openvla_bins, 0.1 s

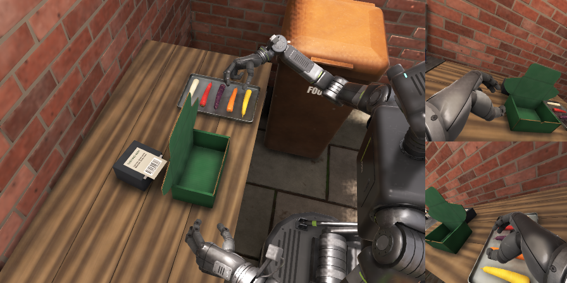R 90 -215 1202, -28 95 -11, -96 -28 4, 46, tips 15 16 124, 24 77 125, 6 78 125, -10 40 66, -22 39 59. L -8 207 773, -16 -43 89, 97 11 23, 40, tips 15 -19 124, 24 -73 126, 6 -75 125, -10 -40 66, -21 -39 59. Base. Camera 935, 3 -60 -80

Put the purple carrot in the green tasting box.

120 127 134 142 130 126 124 128 128 128 128 128 128 128 128 128 128 128 128 128 128 128 122 125 130 117 121 132 106 128 128 128 128 128 128 128 128 128 128 128 128 128 128 128 128 128 128
